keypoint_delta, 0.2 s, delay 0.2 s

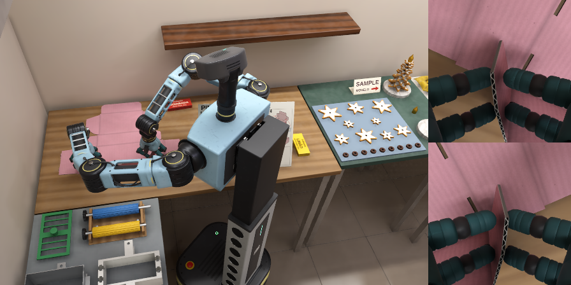R -237 1301 1118, 1 99 12, 97 3 -25, 6, tips 18 -10 109, 19 12 110, -19 10 109, -19 -12 111. L -515 1301 1068, -6 99 11, 82 -2 57, 6, tips 19 10 109, 19 -11 110, -19 -10 110, -19 12 111. Base. Camera 1351, 2 73 68, 100 -3 0

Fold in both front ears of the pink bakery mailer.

R528499534455493466442498499t500500500i500497498m500500500r500503497 L546498471537494509540500523t500500500i500503498m500500499r500497498 B500500500
